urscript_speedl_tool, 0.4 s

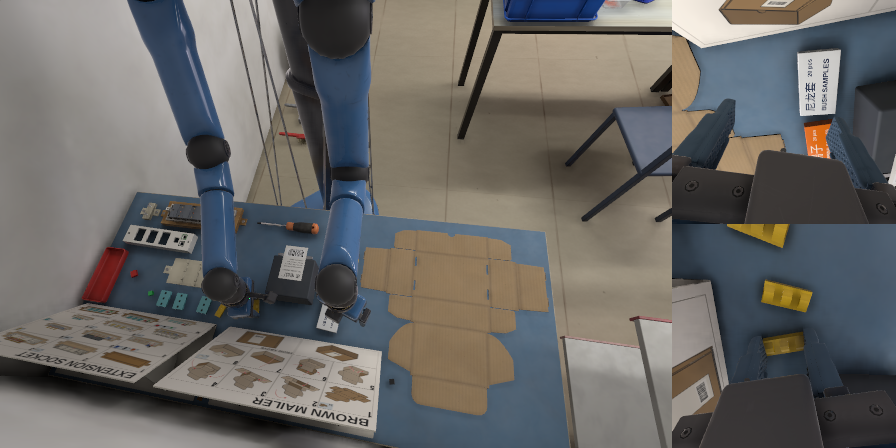R -323 903 202, 0 100 0, -7 0 100, 39. L -60 814 168, 0 100 0, -87 0 50, 94. Base. Camera 921, -9 89 44, 99 10 0

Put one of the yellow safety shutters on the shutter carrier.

speedl(in_tool([0.027, 0.049, -0.087, 0.00, 0.00, 0.02]), a=5) # right
rq_move(163) # right
speedl(in_tool([0.000, 0.000, 0.000, 0.00, 0.00, 0.00]), a=5) # left
rq_move(0) # left
set_base([0.000, 0.000, 0.000])
